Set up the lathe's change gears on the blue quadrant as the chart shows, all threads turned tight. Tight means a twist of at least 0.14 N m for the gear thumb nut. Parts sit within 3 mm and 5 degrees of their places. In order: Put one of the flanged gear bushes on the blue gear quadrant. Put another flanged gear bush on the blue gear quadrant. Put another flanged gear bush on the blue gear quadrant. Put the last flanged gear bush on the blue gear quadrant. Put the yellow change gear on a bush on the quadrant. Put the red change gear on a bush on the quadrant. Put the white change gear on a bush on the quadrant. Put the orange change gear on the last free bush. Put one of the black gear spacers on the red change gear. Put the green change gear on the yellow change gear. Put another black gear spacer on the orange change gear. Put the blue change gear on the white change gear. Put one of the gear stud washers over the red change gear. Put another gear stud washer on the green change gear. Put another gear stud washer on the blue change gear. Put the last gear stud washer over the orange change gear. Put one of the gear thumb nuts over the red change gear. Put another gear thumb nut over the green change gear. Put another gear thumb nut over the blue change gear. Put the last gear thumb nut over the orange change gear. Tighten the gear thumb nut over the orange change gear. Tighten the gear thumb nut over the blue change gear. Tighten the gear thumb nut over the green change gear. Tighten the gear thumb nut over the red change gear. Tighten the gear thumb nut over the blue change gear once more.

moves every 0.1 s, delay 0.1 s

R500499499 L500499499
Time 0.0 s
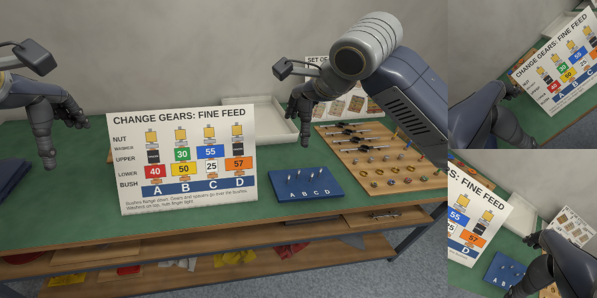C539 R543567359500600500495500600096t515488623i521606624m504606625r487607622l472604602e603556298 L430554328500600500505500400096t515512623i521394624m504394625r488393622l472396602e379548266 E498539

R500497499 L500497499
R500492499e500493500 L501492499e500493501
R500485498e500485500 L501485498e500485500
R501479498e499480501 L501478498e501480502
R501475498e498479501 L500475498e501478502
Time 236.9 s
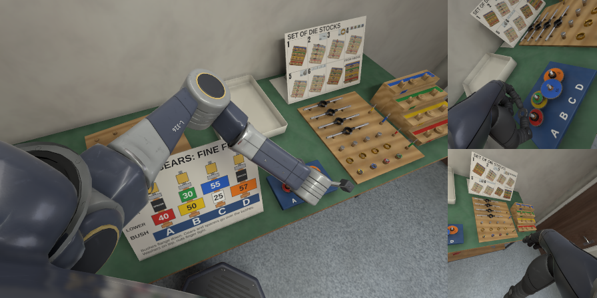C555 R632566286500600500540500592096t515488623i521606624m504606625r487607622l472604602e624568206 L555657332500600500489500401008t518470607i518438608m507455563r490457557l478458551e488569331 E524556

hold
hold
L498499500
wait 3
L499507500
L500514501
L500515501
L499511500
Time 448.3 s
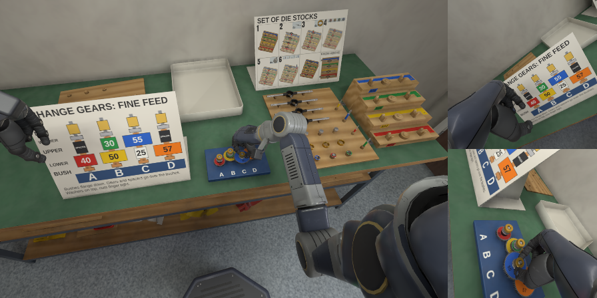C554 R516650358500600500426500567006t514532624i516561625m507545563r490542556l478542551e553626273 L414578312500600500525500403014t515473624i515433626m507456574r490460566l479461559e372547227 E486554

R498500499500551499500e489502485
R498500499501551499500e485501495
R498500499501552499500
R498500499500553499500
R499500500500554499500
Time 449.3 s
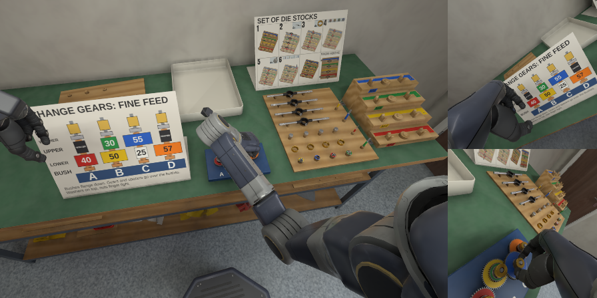C554 R516650358499600500592500540006t513532624i516561625m507545563r490543556l478542551e535621285 L414578312499600500525500403014t515473624i515433626m507456574r490460566l479461559e372547228 E486554

R500499501500532500500e460482510
R500499500499527500500t510515495i502488496e460481505
R499499499499524500500e464479507
R499499499499520500500e472480508
R499500499499517500500e480483508
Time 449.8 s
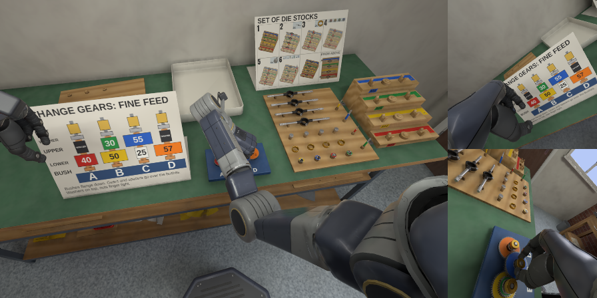C554 R517650358500600500598501479006t513532624i516561625m507545563r490543556l478542551e517611291 L414578312500600500525500403014t515473624i515433626m507456574r490460566l479461559e373547227 E486554

R499500498500511500500
hold
R500499497
Rt501513496
R501499499500500500500
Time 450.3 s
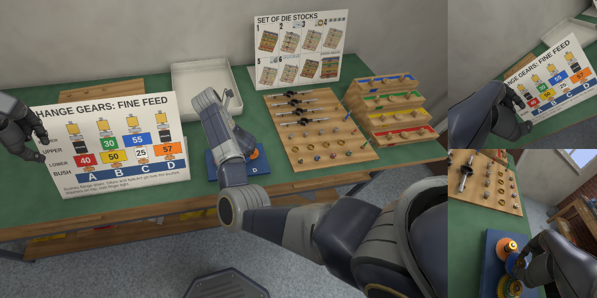C554 R516650358500600501593501463004t519534623i517561625m507545563r490543556l478542551e511607293 L414578311500600500525500403014t515473624i515433626m507456574r490460566l479461559e372547227 E486554

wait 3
R501499499500500500500
hold
Rt500512496i501487495
hold
hold
Rt500507498i501493498
Rt500501500i500499500
Rt500499500i500501500
Rt500498500i500502500
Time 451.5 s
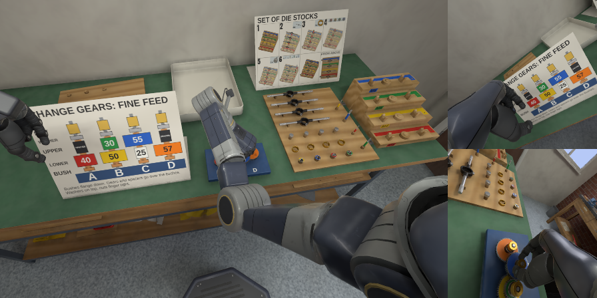C554 R517650359500600501593500462006t518533624i515562625m507545563r490543556l478542551e511607293 L414578312500600500525500403014t515473624i515433626m507456574r490460566l479461559e372547227 E486554

Rt500497500i500503500
R501500499
hold
Rt499498500i500501500m500499505r500499502l500499501
R501500499499493500500t499497500i500501500m500499506r500498506l501498505
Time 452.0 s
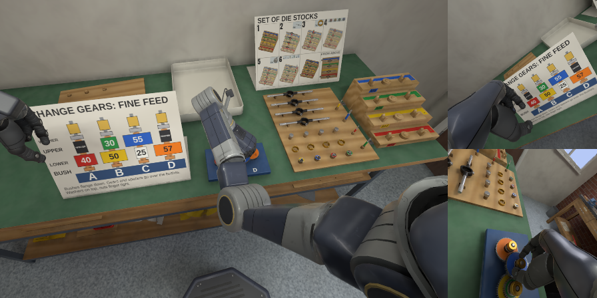C554 R517650359500600501593500462010t518530624i515565625m507545563r490543556l478542551e511607293 L414578312500600500525500403014t515473624i515433626m507456574r490460566l479461559e372547227 E486554

R500500497499480500500t498497500i500501500m499500506r500499504l500499504
R500500497500468500500m499500503r500497504l500499503
R501500497500459501500i500501500m500500502r500498504l500500502
R501500498500453500500t498498501m500500502
R501500500500451500500m500500502l501500502
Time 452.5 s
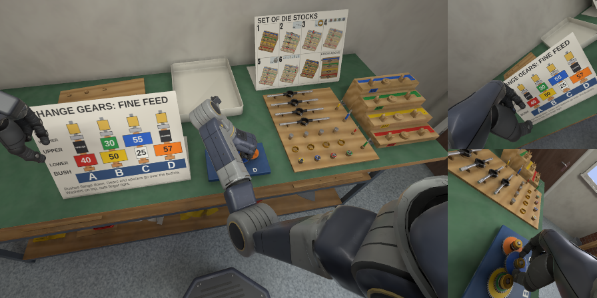C554 R516650358499600500599501514014t516527624i516567625m506543570r490539563l478540556e517615284 L414578312500600500525500403014t515473624i515433626m507456574r490460566l479461559e372547227 E486554

R502500500500451500500m500500502r500501502
R502500500500452501500m500500502l500500502
R502500500500452501500m500500502
R501500499500451500500i499500500m500500502
R501500499500451500500
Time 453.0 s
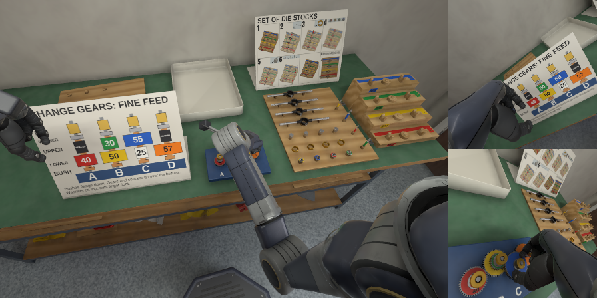C554 R516650358500600499548501588014t515526625i516567625m506543573r490540566l478540559e535625269 L414578312500600500525500403014t515473624i515433626m507456574r490460566l479461559e372547227 E486554

R501500499500451501500l501499501
R502500499500452501500
R502500500500452501500
R501499500501454502500
R501499500501460502500
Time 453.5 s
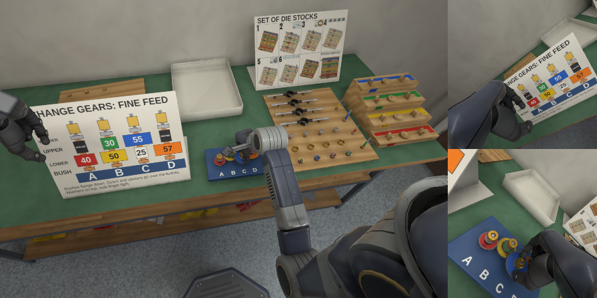C554 R516650358501600499460501592014t515526625i515568625m506543574r490540566l479539560e543627264 L414578312500600500525500403014t515473624i515433626m507456574r490460566l479461559e372547227 E486554

R501500500500471501500
R501499500500486500500
hold
hold
hold
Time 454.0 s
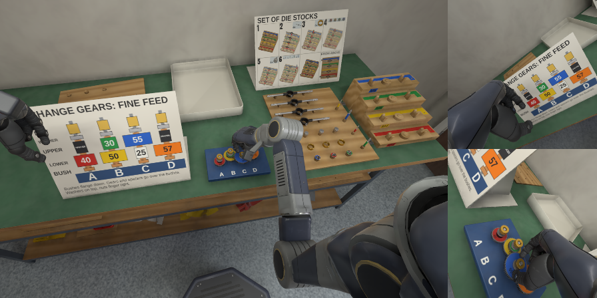C554 R516650358500600500431500572014t515526625i515568625m506543574r490540566l479539560e541626269 L414578312500600500525500403014t515473624i515433626m507456574r490460566l479461559e372547227 E486554

hold
R502501499
hold
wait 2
Rt500506500i500495500
hold
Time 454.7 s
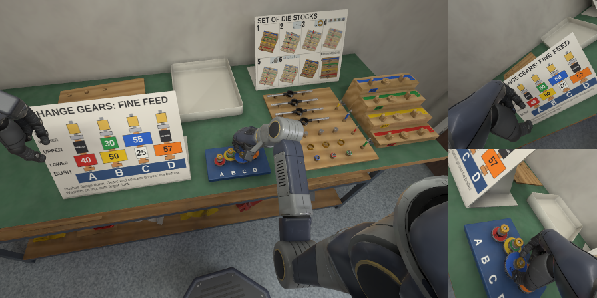C554 R516650358500600500431500573014t515526625i515568625m506543574r490540566l479539560e541626269 L414578312500600500525500403014t515473624i515433626m507456574r490460566l479461559e372547227 E486554

Rt500506500i500495500
Rt500506500i500495500
Rt500504499i500497499
Rt501511497i502490497m500500498r500500498l500501498
Rt502518494i503483494m500500497r500500497l500500497
Rt502520492i503481493m500500497r500500497l501500497
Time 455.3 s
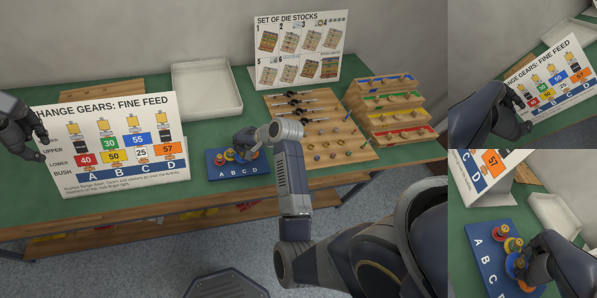C554 R516650358500600500431500573006t515532625i516562625m507543573r490540565l479539558e541626269 L414578312500600500525500403014t515473624i515433626m507456574r490460566l479461559e372547227 E486554

Rt502521492i503480493m500500497r500500497l501500497
Rm500500497r500500497
R501499500m500500497r500500497l500500498
Rm500500497r500500497l500500498
R501499500500506500500
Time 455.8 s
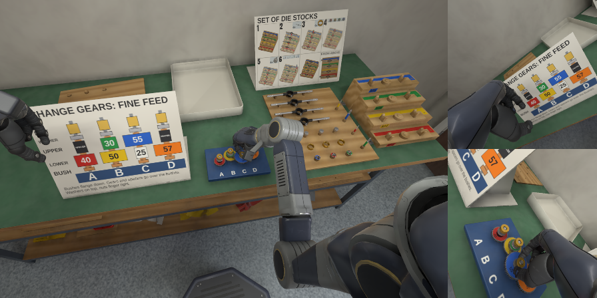C554 R516650358500600500431500573005t515533624i515562625m507544568r491540560l479539554e541626269 L414578312500600500525500403014t515473624i515433626m507456574r490460566l479461559e372547227 E486554

R501499499500519500500m500500497r500501498l500501498
R501499499500528500500
R501499499500531500500t504521493m500500497r499501498
R501499500500532500500
R500499499500532500500t507521493m500501498r499501499l500501499
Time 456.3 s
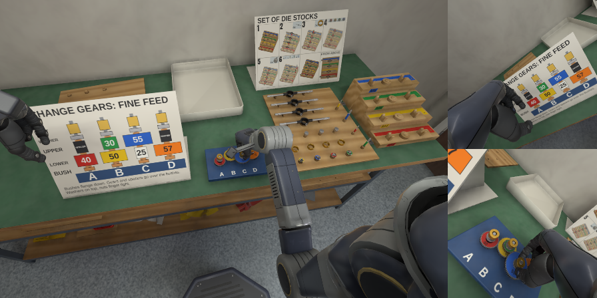C554 R516650358500600500467500594004t511533624i515561625m507544564r490541557l479540552e543627264 L414578312500600500525500403014t515473624i515433626m507456574r490460566l479461559e372547227 E486554

R500499499500533500500
R500499499500533500500
R498499499500532500500t510520493r500502499l500501499
R498499499500532499500e483497511
R497499500500532500500
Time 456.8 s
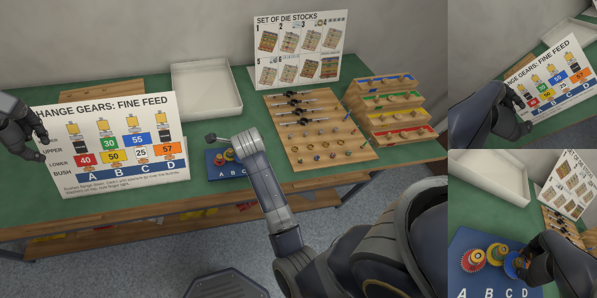C554 R517650358500600500527500596003t510534624i516559625m507545563r490543556l478542551e541627264 L414578312499600500525500403014t515473624i515433626m507456574r490460566l479461559e372547227 E486554

R496499500500532500500t511520493i503484494
R496498501500525500500
R495498501500513500500t513519493
hold
Rt516518493
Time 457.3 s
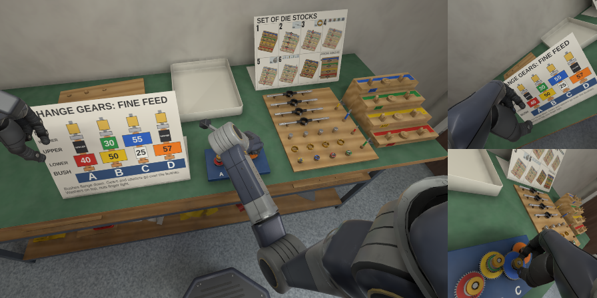C554 R517650358501600500564499576000t508537623i517558625m507545563r490543556l478542550e533625270 L414578312499600500525500403014t515473624i515433626m507456574r490460566l479461559e372547228 E486554

Rt508517494i502484493
R500500500500500500500t508518494i502483493
hold
hold
hold
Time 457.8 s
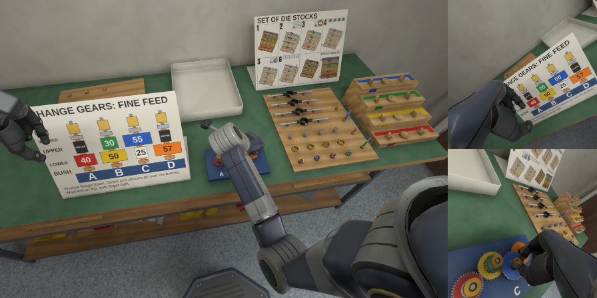C554 R518651358502600500565498576000t508543621i516554624m507545563r490543556l478542550e533625270 L414578312500600500525500403014t515473624i515433626m507456574r490460566l479461559e372547227 E486554

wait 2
Rt508509497i502489495m500500501r500500501l500500501
Rt508499501i501497499m500500502r500500503
Rt507486503i499509501m499499507r500498505l501498504
Rt507481504i499513502m500497508r500498506l501498505
Rt508481504i498513502m500499508
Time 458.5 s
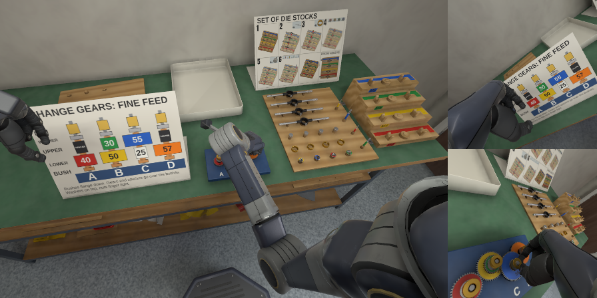C554 R518651358502600500565499576000t508539622i517557624m506544568r490542560l478541553e533625270 L414578312499600500525500403014t515473624i515433626m507456574r490460566l479461559e372547227 E486554

Rt509486502i498512502
Rt504495501i499508501r500500502l500500502
R502500499t500501500r500500502
R502500499499493501500t498503500r500500502l500500502
R500499500499480502500t498503499i499505500
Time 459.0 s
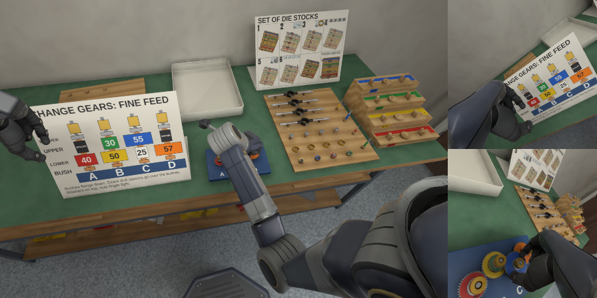C554 R517650358501600500564499577017t517524625i515568626m507543574r490541564l478540558e534625270 L414578312500600500525500403014t515473624i515433626m507456574r490460566l479461559e373547227 E486554

R499499501500468501500r500499501
R499499500500462501500i499500500r500499501
R500500499500459501500i500496500l501499501
R501500499500458501500
R501499499500458501500
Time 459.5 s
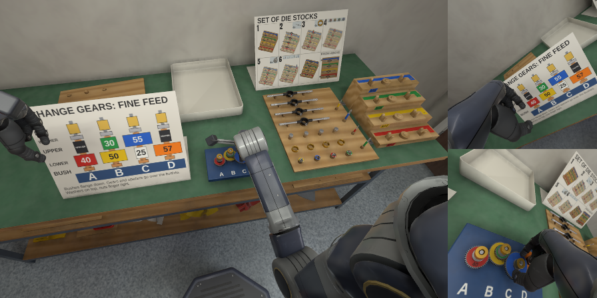C554 R516650358500600499504500600016t515526624i514570626m507543574r490540566l479539559e541627264 L414578312500600500525500403014t515473624i515433626m507456574r490460566l479461559e372547227 E486554

R501499499500458501500i501498500
R501499500501459501500
R501500500501463501500i500499500
R501500499500472500500
R501499499500486500500
